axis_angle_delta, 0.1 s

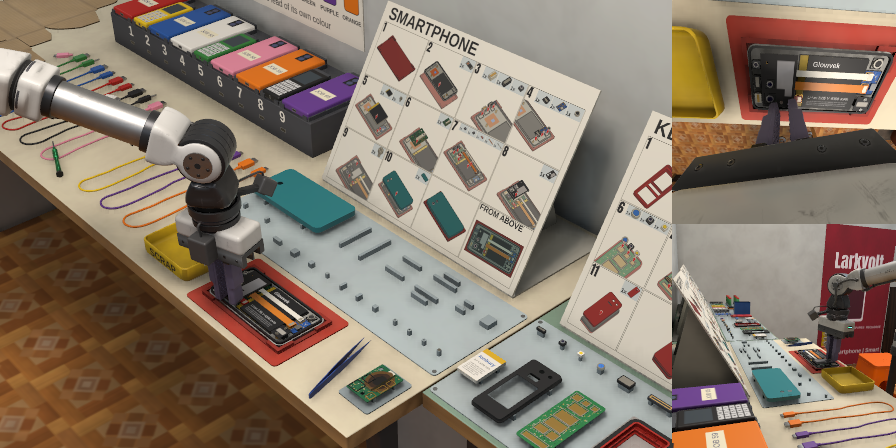R 660 -46 24, 2 -2 -100, 1 -100 2, 13. Camera -232 -897 949, 67 49 -56, 57 -82 -5

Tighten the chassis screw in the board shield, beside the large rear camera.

position: 0.0 0.1 -0.1; rotation: -0.24 0.05 0.97 2.1; gripper: 1.0
